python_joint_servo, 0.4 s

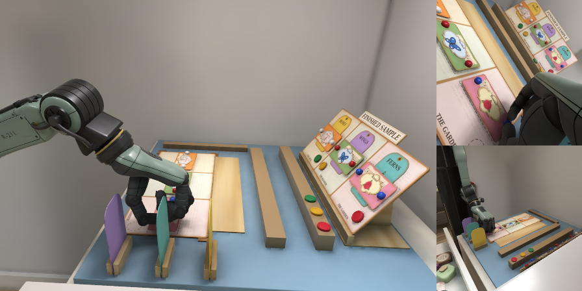R joints 34 -3 115 14 -74 -38, 498 -223 32, 4 -21 -98, 100 2 3, 0, tips 22 42 129, 24 69 131, 8 53 80, -13 50 71. Torso joints 616. Camera 440 -684 378, 30 88 -37, 95 -31 4
arm.servo_j([0.599, -0.050, 2.009, 0.238, -1.292, -0.672])
arm.gripper.move(0.000)
arm.move_thumb(0.022, 0.042, 0.129)
arm.move_index(0.024, 0.069, 0.131)
arm.move_middle(0.008, 0.053, 0.080)
arm.move_ring(-0.013, 0.050, 0.071)
torso.move(0.616)

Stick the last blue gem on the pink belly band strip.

arm.servo_j([0.601, -0.055, 1.984, 0.242, -1.261, -0.681])
arm.move_thumb(0.022, 0.043, 0.129)
arm.move_index(0.024, 0.067, 0.131)
